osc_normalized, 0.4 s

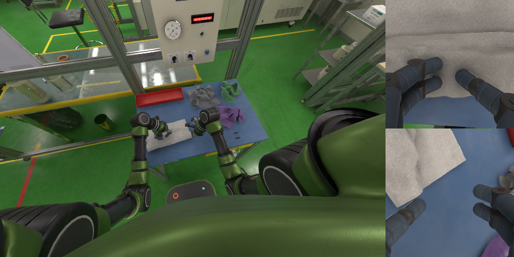R 489 -112 898, 59 17 -79, 79 -34 52, 52, tips 0 -35 146, 12 34 147, -12 34 147. L 482 83 858, 0 -1 -100, 0 -100 1, 13, tips 0 15 145, 12 -16 147, -12 -15 146. Base. Camera 95 -15 1635, 45 -11 -88, -23 -97 0

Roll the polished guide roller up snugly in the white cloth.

[0.000, 0.000, 0.000, 0.000, 0.000, 0.000, 0.18, 0.000, 0.000, 0.000, 0.000, 0.000, 0.000, 0.000, 0.000, 0.000, 0.024, -0.001, -0.001, 0.010, -0.003, -0.001, 0.75, 0.000, 0.007, 0.008, 0.000, 0.006, 0.000, 0.000, 0.006, 0.003, 0.000, 0.000, 0.000]
